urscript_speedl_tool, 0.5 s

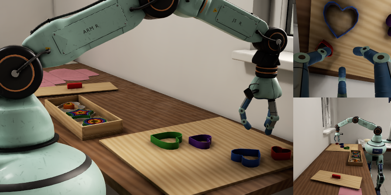R 335 392 1132, -1 100 1, -29 -1 96, 55, tips 0 -35 147, 31 17 147, -31 18 147. Base. Camera 1325, 0 26 97, 100 0 0

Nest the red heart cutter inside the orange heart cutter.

speedl(in_tool([-0.063, -0.077, 0.060, 0.02, 0.03, -0.05]), a=5)
rq_move(157)
set_thumb([0.000, 0.000, 0.000])
set_index([0.000, 0.000, 0.000])
set_middle([0.000, 0.000, 0.000])
set_base([0.000, 0.000, 0.000])
